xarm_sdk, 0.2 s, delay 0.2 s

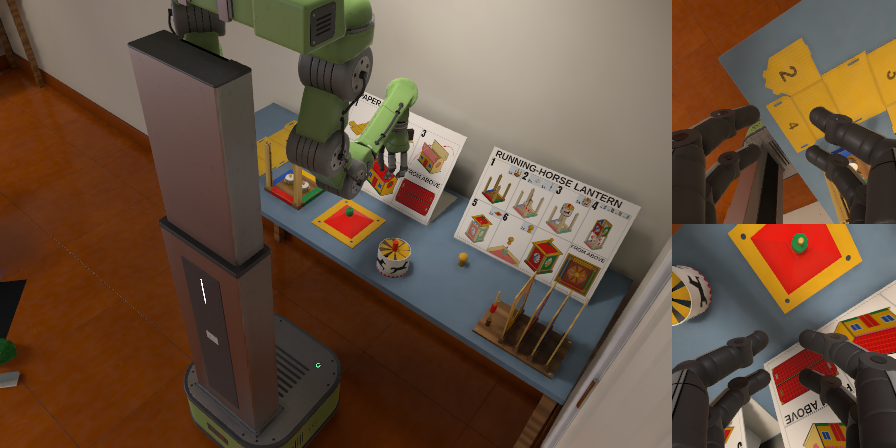R 422 -155 207, 0 1 -100, 59 81 1, 23, tips 18 -20 147, 18 20 146, -18 20 146, -18 -20 146. L 336 505 282, 0 0 -100, 84 -55 0, 39, tips 18 28 146, 18 -27 147, -18 -27 147, -18 27 147. Base. Camera -700 -790 1160, 59 44 -68, 62 -78 4
right.set_servo_cartesian([422.3, -154.7, 207.1, 179.7, -0.1, 143.8])
right.set_gripper_position(158)
right.move_thumb(18.2, -19.6, 147.0)
right.move_index(18.4, 19.9, 146.1)
right.move_middle(-18.4, 20.1, 146.3)
right.move_ring(-18.4, -20.0, 146.4)
left.set_servo_cartesian([336.2, 505.2, 281.8, -180.0, 0.2, 56.8])
left.set_gripper_position(262)
left.move_thumb(18.4, 27.5, 146.3)
left.move_index(18.4, -27.4, 146.7)
left.move_middle(-18.4, -27.4, 146.7)
left.move_ring(-18.4, 27.4, 146.7)
base.move(0.0, 0.0, 0.0)

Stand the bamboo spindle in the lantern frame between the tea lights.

right.set_servo_cartesian([416.9, -255.7, 201.8, 179.8, 0.1, 136.9])
right.set_gripper_position(160)
right.move_thumb(18.3, -20.0, 146.5)
right.move_index(18.4, 20.2, 146.2)
right.move_middle(-18.4, 20.4, 146.4)
right.move_ring(-18.4, -20.3, 146.5)
left.set_servo_cartesian([336.2, 505.1, 281.9, -179.9, 0.1, 56.8])
left.set_gripper_position(264)
left.move_thumb(18.4, 27.8, 146.3)
left.move_index(18.4, -27.7, 146.8)
left.move_middle(-18.4, -27.7, 146.8)
left.move_ring(-18.4, 27.8, 146.8)
base.move(0.1, 0.0, 0.0)
